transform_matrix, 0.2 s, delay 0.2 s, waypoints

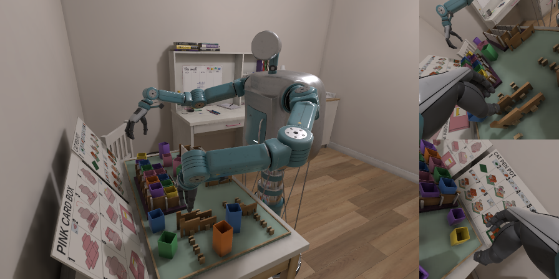R 694 -194 161, 0 0 -100, 83 56 0, 63, tips 15 8 124, 24 85 125, 7 85 125. L 545 350 100, 0 0 -100, -17 99 0, 25, tips 15 -27 124, 24 -66 125, 7 -67 125. Base. Camera 651 943 564, -27 -89 -37, -96 28 2
right matrix: -0.564 0.826 0.000 0.694 0.826 0.564 -0.005 -0.194 -0.004 -0.002 -1.000 0.161; gripper: 0.063; thumb: 0.015 0.008 0.124; index: 0.024 0.085 0.125; middle: 0.007 0.085 0.125
left matrix: -0.985 -0.170 0.002 0.545 -0.170 0.985 -0.003 0.350 -0.002 -0.003 -1.000 0.100; gripper: 0.025; thumb: 0.015 -0.027 0.124; index: 0.024 -0.066 0.125; middle: 0.007 -0.067 0.125
base: 0.000 0.000 0.000

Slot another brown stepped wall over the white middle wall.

right matrix: -0.564 0.826 0.007 0.694 0.826 0.564 -0.001 -0.194 -0.004 0.005 -1.000 0.161; gripper: 0.062; middle: 0.007 0.086 0.125
left matrix: -0.985 -0.170 0.001 0.545 -0.170 0.985 -0.002 0.350 -0.001 -0.002 -1.000 0.060; gripper: 0.011; thumb: 0.015 -0.035 0.124; index: 0.024 -0.060 0.125; middle: 0.007 -0.060 0.125
